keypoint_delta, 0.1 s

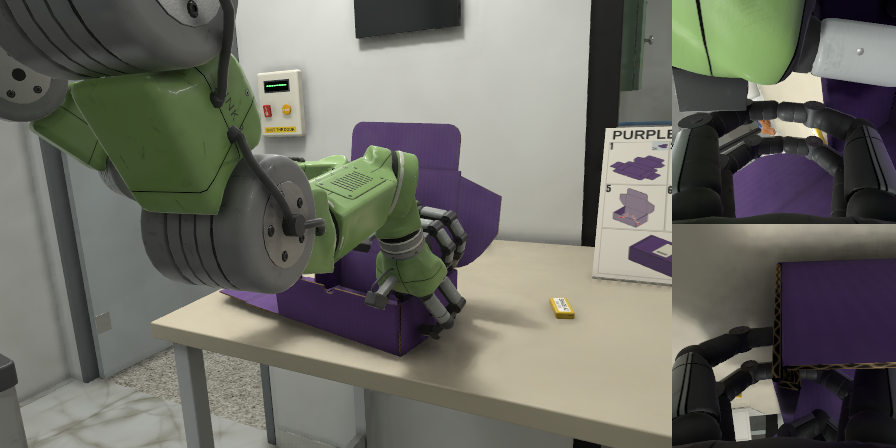R 110 330 741, 22 91 34, -77 -5 64, 10, tips 18 -11 126, 18 14 126, -18 12 126, -18 -10 127. L 164 243 757, 72 45 -53, -17 85 49, 0, tips 19 1 126, 18 -11 128, -18 -6 128, -18 6 127. Base. Camera 352, -1 22 97, 100 6 0

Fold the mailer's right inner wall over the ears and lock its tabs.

R499506501502501495495501501t500499500i500499499m500494497r500511496 L498520497500501499501493495t500509504i500503501m500498501r500502501 B500500500
